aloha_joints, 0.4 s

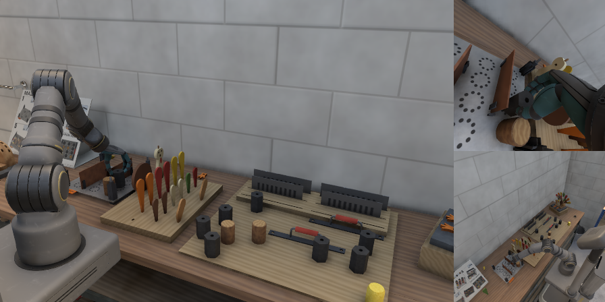R joints -31 42 4 90 -55 46 104, 531 207 85, -1 -2 -100, 86 -52 0, 33, tips 11 15 104, 18 60 106, 3 61 105. Torso joints 585. Base. Camera -413 -654 657, 84 38 -38, 42 -91 1
[-0.543, 0.737, 0.066, 1.572, -0.963, 0.800, 1.811, 0.42, 0.011, 0.015, 0.104, 0.018, 0.060, 0.106, 0.003, 0.061, 0.105, 0.585, 0.000, 0.000, 0.000]

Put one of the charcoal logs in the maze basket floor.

[-0.551, 0.765, 0.056, 1.569, -0.976, 0.784, 1.836, 0.44, 0.011, 0.013, 0.104, 0.018, 0.061, 0.106, 0.003, 0.062, 0.105, 0.585, 0.000, 0.000, 0.000]
